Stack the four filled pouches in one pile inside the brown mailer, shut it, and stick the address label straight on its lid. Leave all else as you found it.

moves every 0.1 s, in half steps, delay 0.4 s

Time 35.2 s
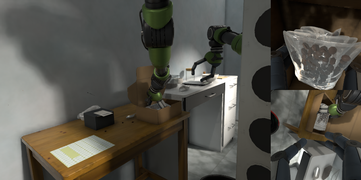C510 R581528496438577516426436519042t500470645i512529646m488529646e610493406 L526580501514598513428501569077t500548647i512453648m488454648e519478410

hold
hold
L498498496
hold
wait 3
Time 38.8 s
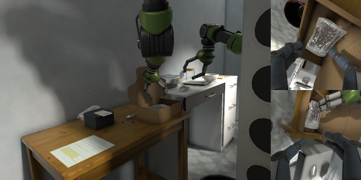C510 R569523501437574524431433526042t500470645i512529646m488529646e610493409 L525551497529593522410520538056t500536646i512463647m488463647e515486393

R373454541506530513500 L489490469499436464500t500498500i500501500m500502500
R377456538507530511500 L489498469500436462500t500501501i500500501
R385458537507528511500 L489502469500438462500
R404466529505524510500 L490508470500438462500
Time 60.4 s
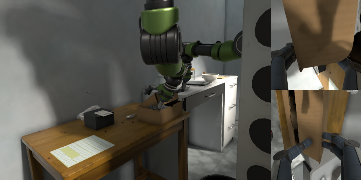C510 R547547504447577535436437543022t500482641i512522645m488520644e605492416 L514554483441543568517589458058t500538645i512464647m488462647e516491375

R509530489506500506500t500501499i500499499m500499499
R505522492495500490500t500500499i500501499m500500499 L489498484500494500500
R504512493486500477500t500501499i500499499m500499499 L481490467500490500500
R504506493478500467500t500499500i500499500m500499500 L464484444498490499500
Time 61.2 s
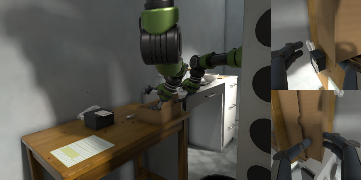C510 R550557502434561544449421534026t500480642i512524645m488523645e611493405 L513553482439543566518589459061t500540646i512463647m488462647e516491373

R503530495484500476500i500506500m500506501 L418522470499536468500t500495501i500503501m500503501
R502542497t500497501i500504500m500504501 L409528472509536470500t500497500i500501500m500501500
R501546498498500496500i500502501 L403530470520534472500t500487498i500508499m500508499
R501536498i500500501 L399534470532530480500t500495500i500505500m500505500
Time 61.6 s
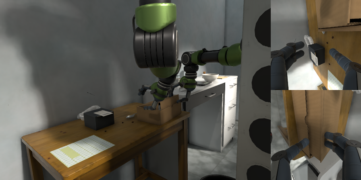C510 R551558500449579534435438544038t500474644i512529646m488529646e607492413 L504552472443548567521587455053t500537645i512467646m488467646e511493361

R501522498i500498501m500500501 L395536467540524489500t500496501i500504501
Ri500497500m500499501 L398536467544514502500t500497501i500503501m500503501
Ri500496499m500498500 L404534468545506511500t500495499i500503500m500503500
Ri500496499m500497500 L420530473537498516500t500498500i500502500m500501500
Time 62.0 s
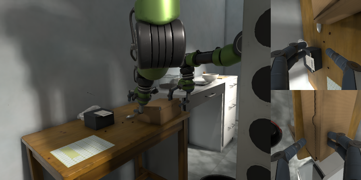C510 R552564500457585529429448548049t500468645i512535646m488535647e604492417 L491556468466555576527583452041t500530645i512472646m488472646e511492349

Ri500495499m500496499 L438524478527494517500t500495499i500504499m500503499
Rm500496500 L460516484518494513500t500486496i500511497m500511497
Ri500495500m500496500 Lt500499500i500501500m500501500
Rm500495500 Lm500499501
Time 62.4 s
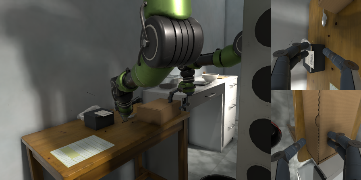C510 R552566500456585530430447547049t500468645i512534647m488535647e604492417 L473562463477534591525593471030t500523645i512477647m488476646e517491347

hold
Lm500499501
Rm500496499
Rm500496499
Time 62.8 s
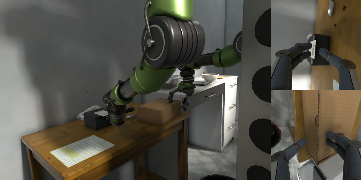C510 R552566500456585530430447547048t500468645i512533647m488533647e604492418 L466565461473523593519596482018t500517644i512482645m488481645e518492348

Rm500496499
Ri500497499m500496499 L502498501
L503498502
hold
L503500499
hold
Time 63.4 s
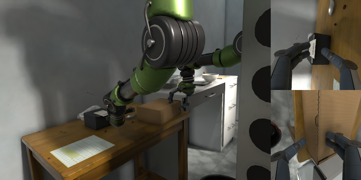C510 R552566500456585530430447547046t500468645i512531647m488531647e604492418 L466565461472523593519596482025t500521645i512479646m488479647e518492348

Ri500499500
hold
L495500504498500499500i500501500m500501500
L482502517497500498500t500497499i500503499m500504499
Ri500500501m500498500 L472502530494500494500t500501500i500500501m500501500
L466504535494498494500t500497499i500502499m500502499
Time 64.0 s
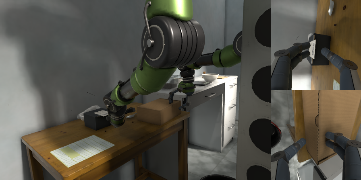C510 R552567500456585530430447547045t500468645i512530646m488530646e604492418 L467565461472523593519597482025t500521645i512479646m488479647e517492348

L468504532t500500501i500500501m500501501
L471504527i500501500m500501500
Ri500501500m500499500 L477500521498500499500t500497499i500504499m500503499
L487500513t500499500i500501500m500501500
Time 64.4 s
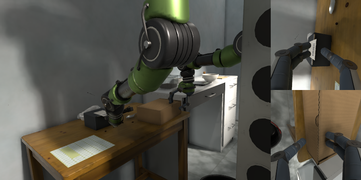C510 R552567500456585530430447547045t500468645i512530647m488530646e604492418 L464565464473525593520596480023t500521645i512480646m488481646e516492351

L493498507t500497499i500503499m500503499
Lt500501500i500499500m500499500
Rm500499500 Lt500497500i500502500m500502500
Rm500501500 Lt500498501i500503501m500503501
